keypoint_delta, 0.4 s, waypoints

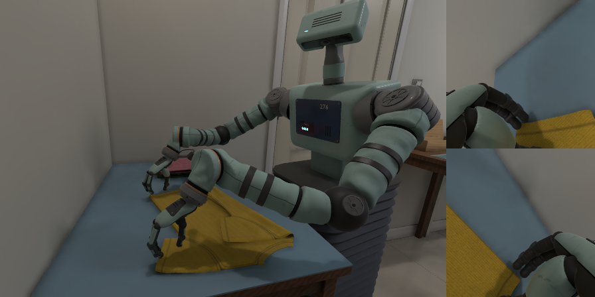R -215 337 711, 0 100 0, -81 0 -58, 34, tips 13 16 104, 18 63 105, 3 63 105. L -108 337 421, 0 100 0, 81 0 59, 34, tips 13 -16 105, 18 -62 106, 3 -63 106. Base. Camera 371, 1 25 97, 100 -4 0

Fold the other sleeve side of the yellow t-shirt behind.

R501507501494501496501500502t500500500i500499500m500500500 L501507499503500502496499496t500500500i500500500m500500500
